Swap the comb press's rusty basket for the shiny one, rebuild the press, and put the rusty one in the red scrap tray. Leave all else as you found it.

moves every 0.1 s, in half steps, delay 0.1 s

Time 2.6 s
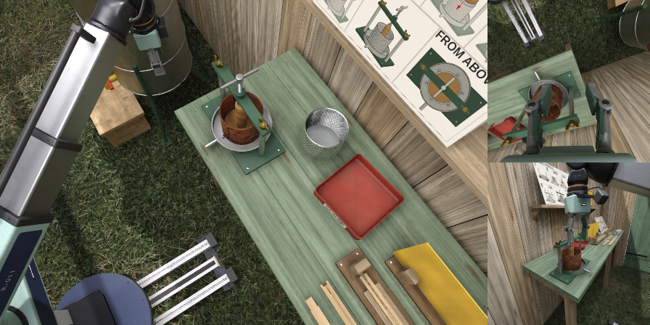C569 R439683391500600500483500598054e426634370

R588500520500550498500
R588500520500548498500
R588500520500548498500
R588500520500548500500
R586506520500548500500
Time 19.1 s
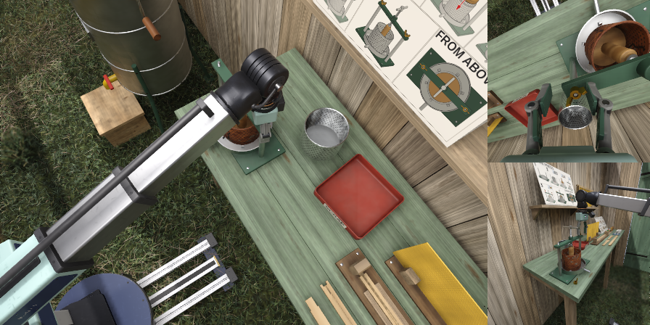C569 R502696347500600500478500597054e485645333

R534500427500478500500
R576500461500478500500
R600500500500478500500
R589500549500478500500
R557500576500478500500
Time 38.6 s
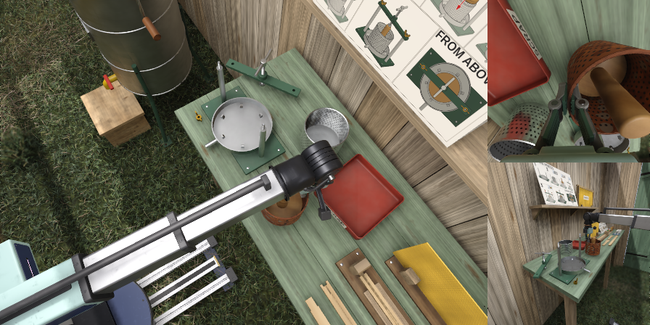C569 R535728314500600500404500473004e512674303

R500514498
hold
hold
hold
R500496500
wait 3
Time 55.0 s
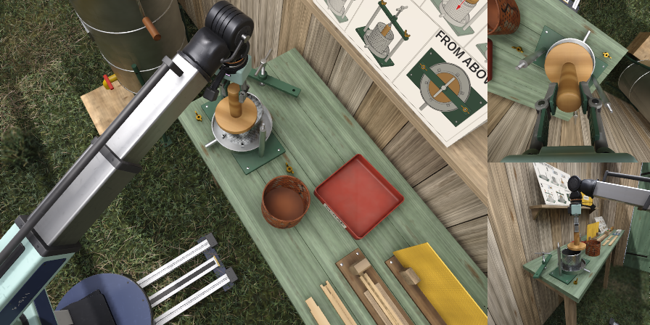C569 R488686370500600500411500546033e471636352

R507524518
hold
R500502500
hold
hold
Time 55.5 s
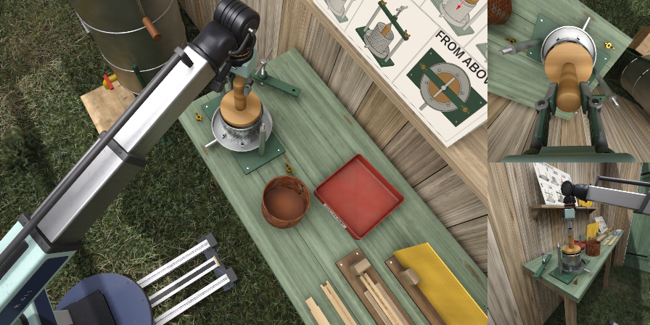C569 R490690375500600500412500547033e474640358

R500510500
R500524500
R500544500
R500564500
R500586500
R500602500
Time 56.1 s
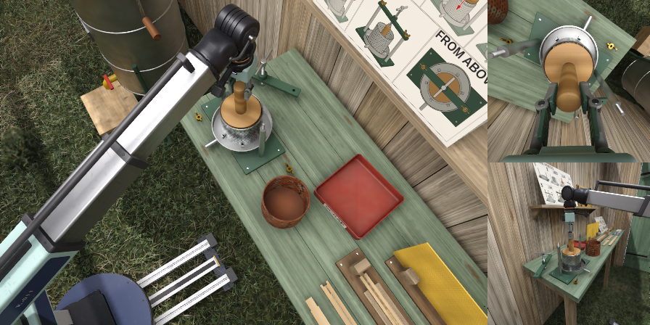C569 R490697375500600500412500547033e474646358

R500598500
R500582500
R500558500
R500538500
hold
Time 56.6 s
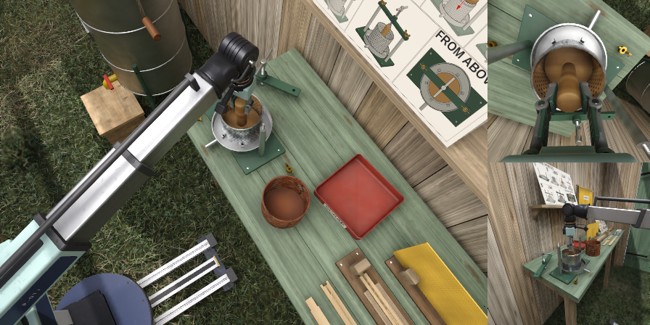C569 R490716375500600500412500547033e474663358

R498506500
hold
hold
R500502500500502500525
hold
hold
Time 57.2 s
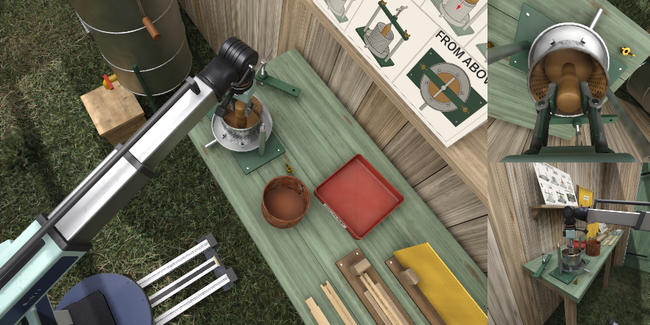C569 R490718375500600500412500547033e473665358

R500502500500500500500
hold
hold
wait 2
R500480500
R500458500
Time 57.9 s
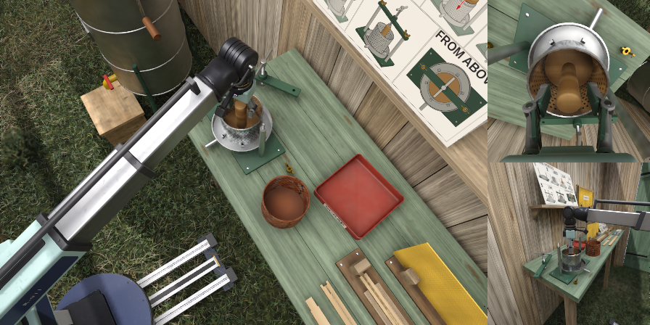C569 R490719375500600500412500548058e473665358

R502432502
R506422511500500500486
R516432533
R530452558
R542482583
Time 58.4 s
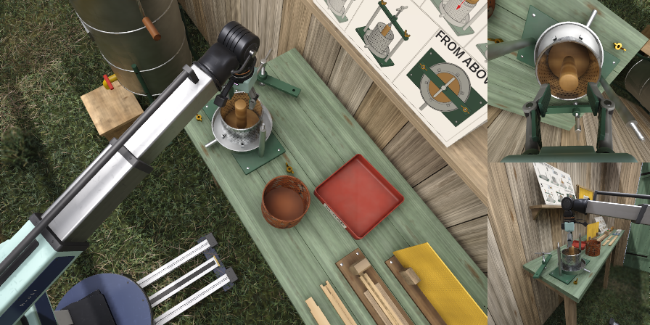C569 R491706377500600500412500548054e475654359

R551504599
R551520609
R549530613
R543538611
R537540608
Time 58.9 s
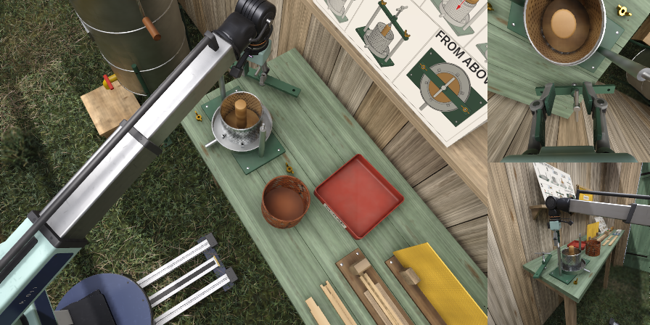C569 R501706398500600500412500548044e485654380

R531538597
R526532582
R517524554
R508518532
R503514515
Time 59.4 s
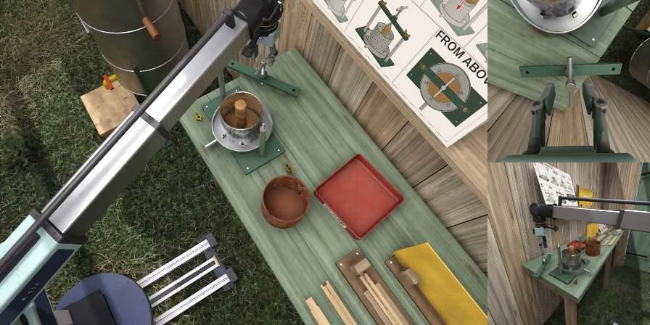C569 R508714417500600499412500548044e492660398

hold
hold
hold
hold
R500512500
R500526500
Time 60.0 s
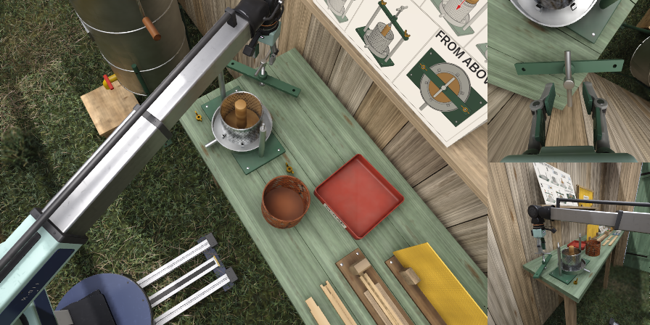C569 R508715419500600500412500548044e492661400

R500542500
R500548500
R500542500
R500532500
R500520500
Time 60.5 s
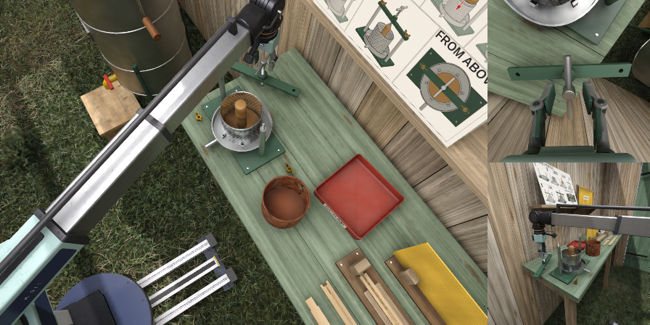C569 R508724419500600500412500548044e492668400

hold
hold
R498500500500500500465
hold
hold
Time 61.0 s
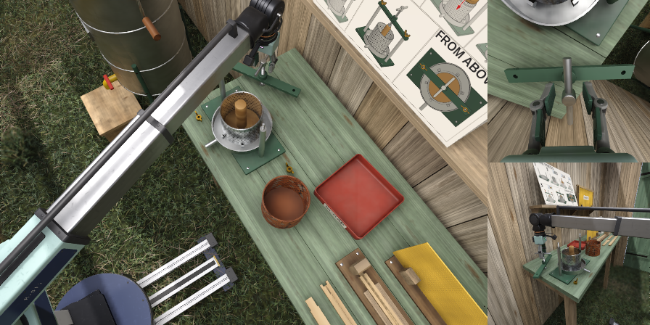C569 R508726419500600500412500548044e492671400

R500498500
hold
hold
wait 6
R500474498500504500500
R499446496500510500500
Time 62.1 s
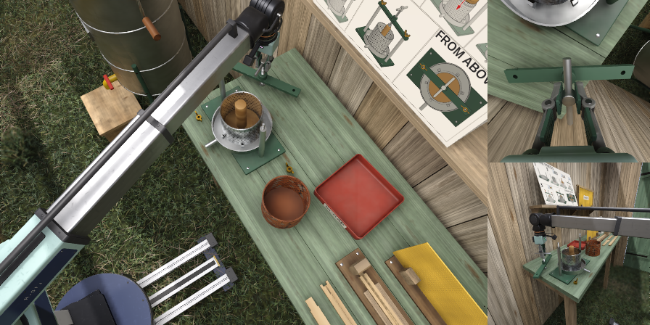C569 R508726419500600500412500548018e492671400

R493406484500516500500
R487372471500522498500
R480364456500524498500
R476366443500526498500
R470374430500526500500
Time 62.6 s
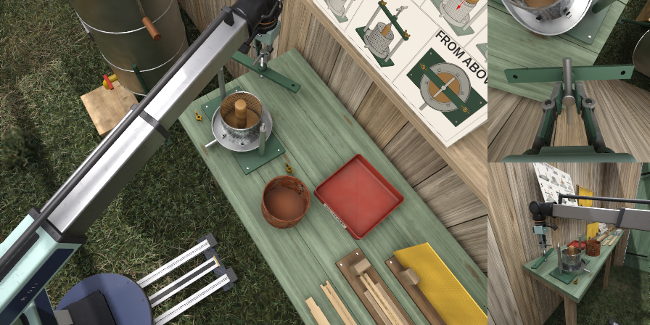C569 R507708415500600500419500558018e490655396

R467382423500528500500
R463388414500528500500
R460396409500528500500
R459406401500526500500
R458420397500526500500
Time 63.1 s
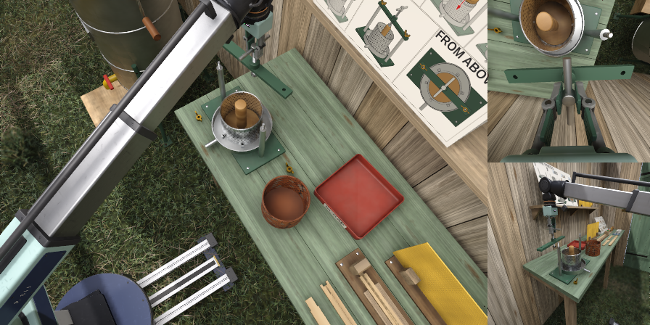C569 R499684399500600500432500574018e483633381

R458444397500524500500
R461468403500522500500
R472496428500516500500
R484512454500510500500
R491512480
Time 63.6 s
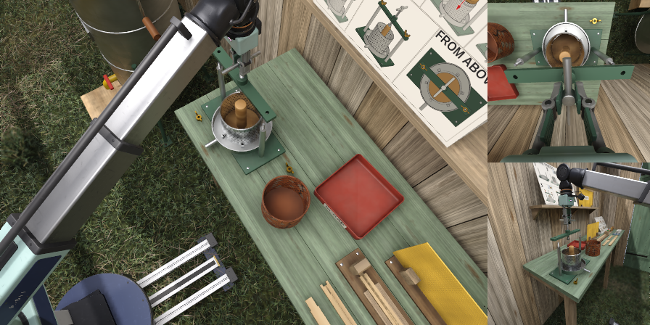C569 R491674378500600500446500584018e475625361

R497504493500502500500
R498496498
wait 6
R498494498
hold
R496498497
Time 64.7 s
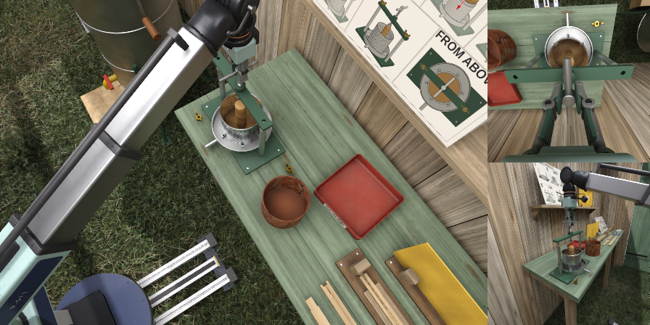C569 R490677376500600500448500585018e474627358

R498502498
R498506500
R498508500
R498508500
R498508498
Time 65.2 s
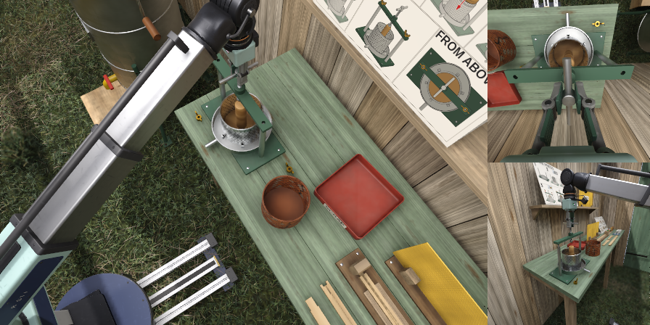C569 R490679375500600500448500585018e474629358

R500508498
R500508498
R498506500
R498506500
R498506500
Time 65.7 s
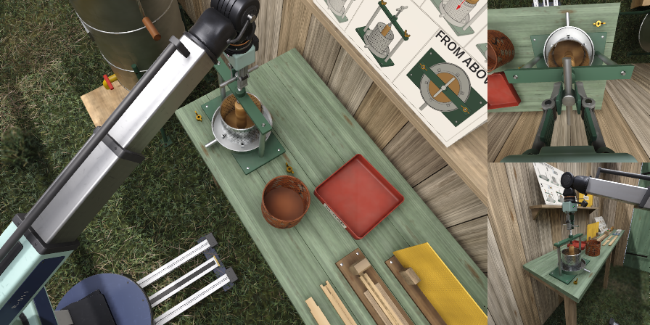C569 R490682375500600500448500585018e474632358

R498508500
R498506498
hold
hold
R500496500
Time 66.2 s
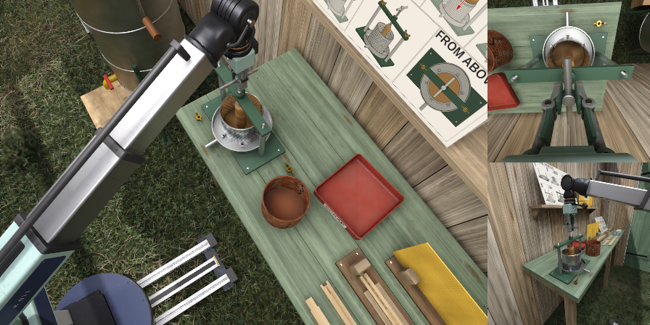C569 R490684375500600500448500585018e473634358

hold
hold
R500500500500500500525
hold
hold
hold
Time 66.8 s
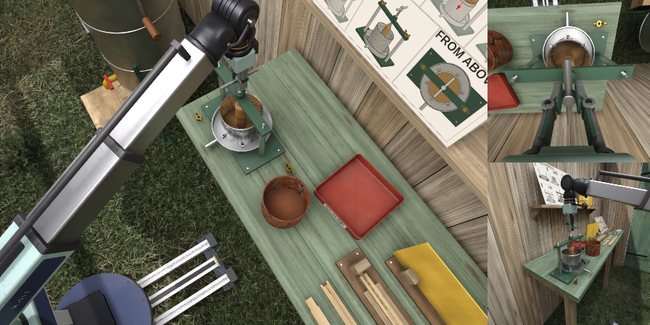C569 R490684375500600500448500585025e474634358

hold
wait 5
R500502500
hold
hold
hold
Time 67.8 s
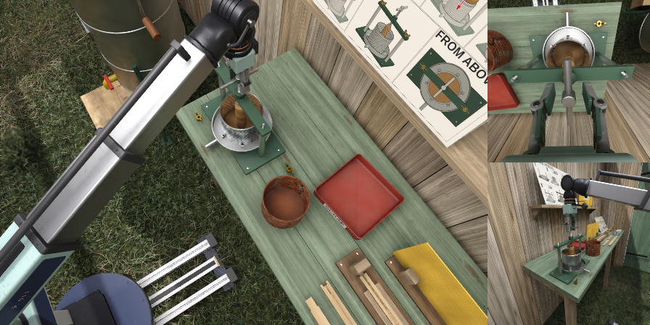C569 R490685375500600500448500585044e474635358

R500478500
R500456500
R496440499
R491444494500500500510
R471470482
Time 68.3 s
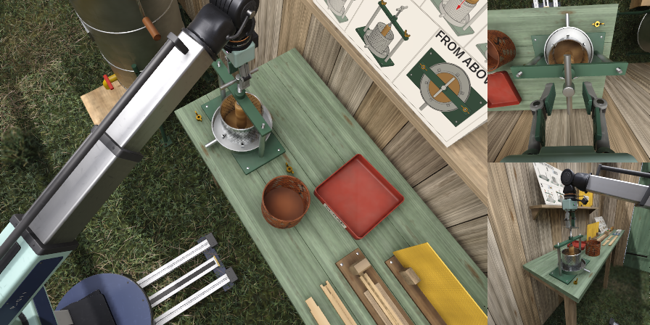C569 R490677375500600500448500585044e474630358

R450502471
R428538458
R417564452
R413582452
R414590458
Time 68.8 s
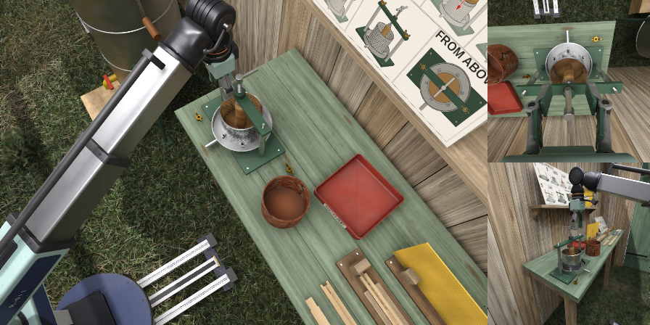C569 R477682368500600500448500585053e463631352

R420600473
R425606490
R437612513
R448612531
R458612551
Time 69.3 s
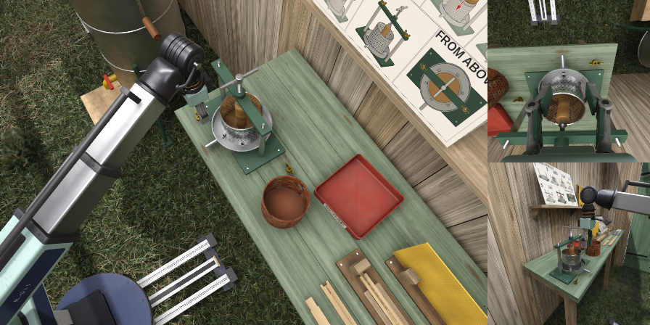C569 R461704365500600500448500585054e447651346

R468610563
R476606575
R483602580
R489598573
R493592560
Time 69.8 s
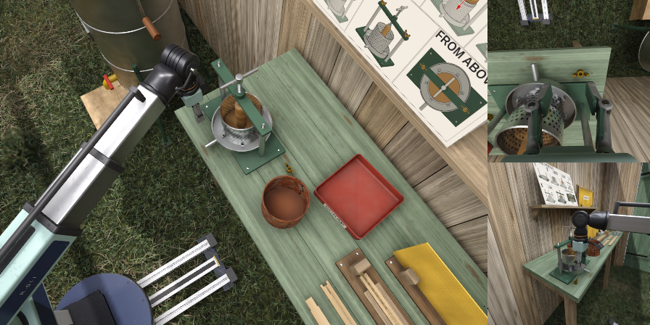C569 R455727379500600500448500585054e441671358

R497576536
R499556518
R499534504
hold
hold
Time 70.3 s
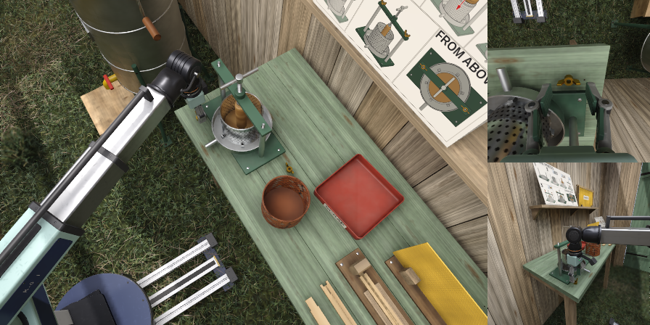C569 R455741386500600500448500585054e441684365

hold
R500500500500498500500
hold
hold
hold
R500514500
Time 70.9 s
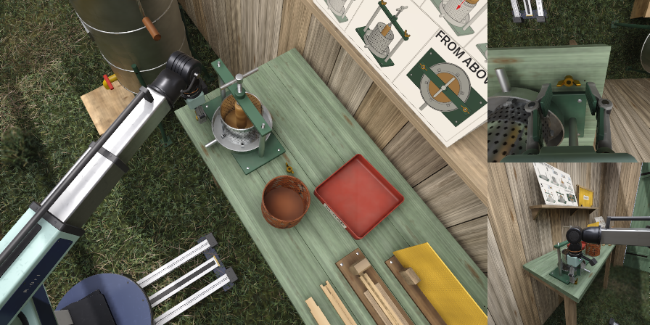C569 R454741386500600500447500585054e441685365

R500530500
R500538500
R500534500
R500522500
hold
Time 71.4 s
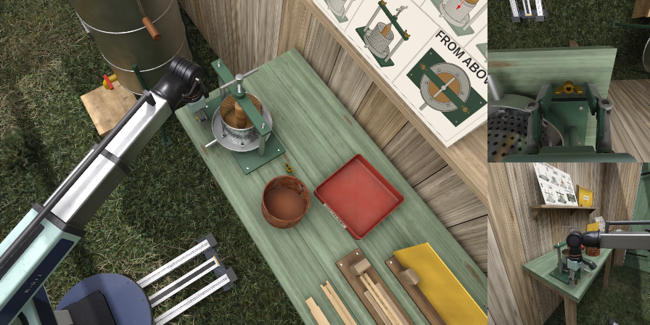C569 R454747386500600500447500585054e441690365

hold
R500500500500500500483
hold
hold
hold
hold
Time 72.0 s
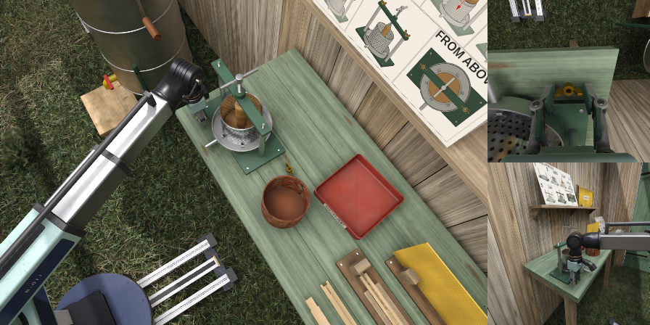C569 R455748386500600500447500585040e441691365

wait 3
R502478500500498500500
R502454500500496500500
R508418503500492500500
R511396506500488500500
R516380511500484500500
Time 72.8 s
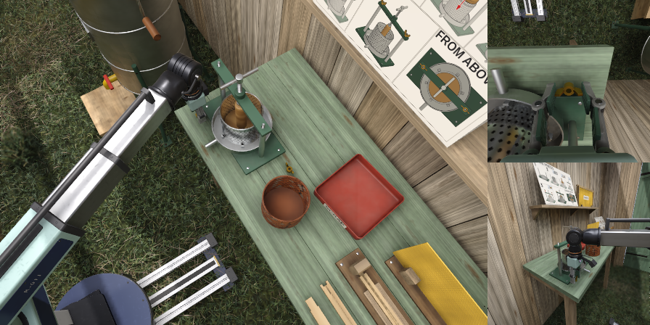C569 R455741386500600500445500584040e441685365

R520374514500482500500
R523372516500482500500
R527374517500484500500
R529376520500484500500
R535378523500484500500
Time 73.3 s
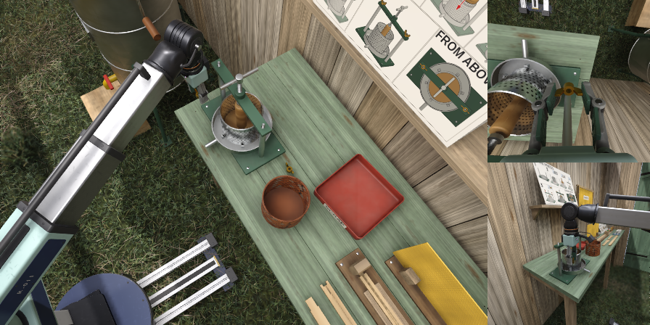C569 R459715389500600500436500576040e445662368

R544384528500482500500
R554398536500484500500
R562430542500486500500
R561462544500488500500
R546494535500490500500
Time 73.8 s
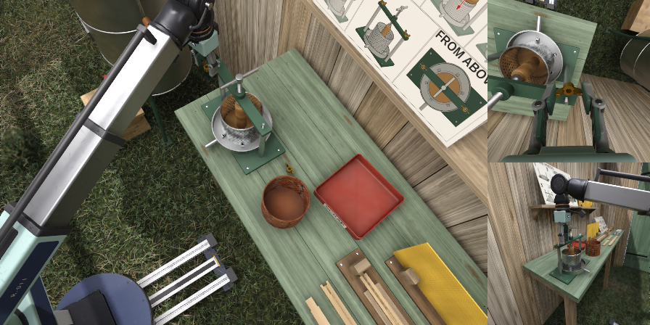C569 R469691395500600500427500568040e455641375

R528510523
R512512510
hold
hold
R500502500
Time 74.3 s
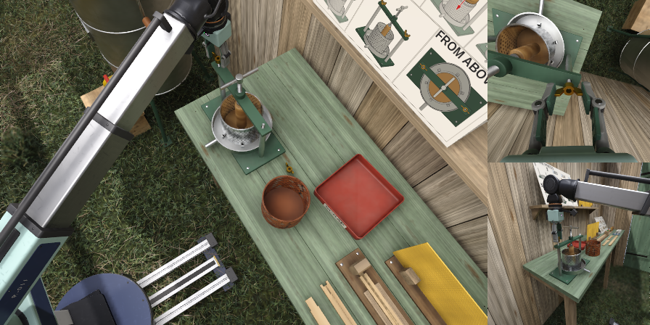C569 R475692400500600500424500565040e461641380

hold
hold
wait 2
R500504500
R500508500
R500512500
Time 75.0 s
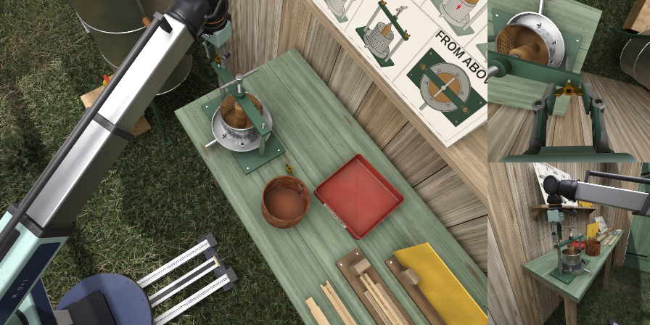C569 R475692400500600500424500565040e461641380

R500514500
R500514500
R500512500
hold
hold
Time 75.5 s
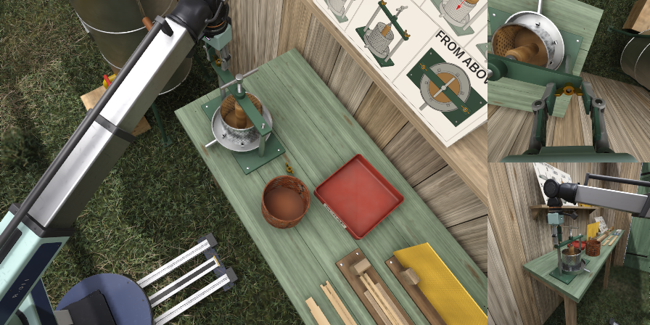C569 R475695400500600500424500565040e461644380

R500502500500544500500
R500502500500590500500
R500502500500626500500
R500502500500628500514
R500502500500592500500
